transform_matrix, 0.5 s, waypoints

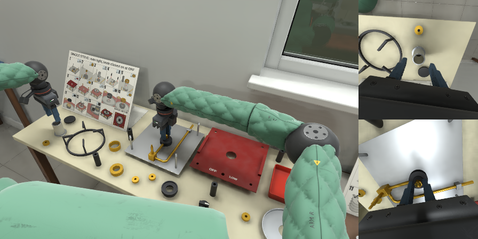R 589 432 63, 0 0 -100, 99 12 0, 23. L 321 851 105, 0 0 -100, -6 100 0, 58. Base. Camera 68 -67 731, 60 49 -63, 64 -76 2
right matrix: -0.124 0.992 0.002 0.589 0.992 0.124 0.001 0.432 0.001 0.003 -1.000 0.063; gripper: 0.023
left matrix: -0.998 -0.064 0.003 0.321 -0.064 0.998 0.000 0.851 -0.003 0.000 -1.000 0.105; gripper: 0.058
base: 0.000 0.000 0.000

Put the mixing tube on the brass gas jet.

right matrix: -0.122 0.992 -0.001 0.590 0.992 0.122 -0.001 0.430 -0.001 -0.001 -1.000 0.078; gripper: 0.029
left matrix: -0.998 -0.064 0.003 0.322 -0.064 0.998 0.000 0.852 -0.003 0.000 -1.000 0.094
